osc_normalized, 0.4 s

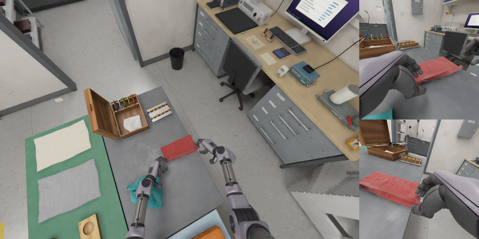R 427 -141 853, -1 44 -90, 93 34 15, 31, tips 15 24 124, 23 70 125, 5 70 125, -11 41 66, -27 38 59. L 329 84 851, 24 -59 -77, -97 -21 -15, 31, tips 15 -24 124, 23 -70 125, 5 -70 125, -11 -40 66, -27 -37 59. Base. Camera 220 -2 1798, 41 -1 -91, -3 -100 0

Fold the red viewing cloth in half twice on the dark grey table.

[-0.061, -0.014, 0.157, 0.016, 0.085, -0.050, 0.35, 0.000, 0.000, 0.000, 0.000, 0.000, 0.000, 0.000, 0.000, 0.000, 0.000, 0.000, 0.000, 0.000, 0.000, 0.000, -0.042, 0.041, 0.154, -0.019, 0.068, -0.139, 0.36, 0.000, 0.000, 0.000, 0.000, 0.000, 0.000, 0.000, 0.000, 0.000, 0.000, 0.000, 0.000, 0.000, 0.000, 0.000, 0.000, 0.000, 0.000]
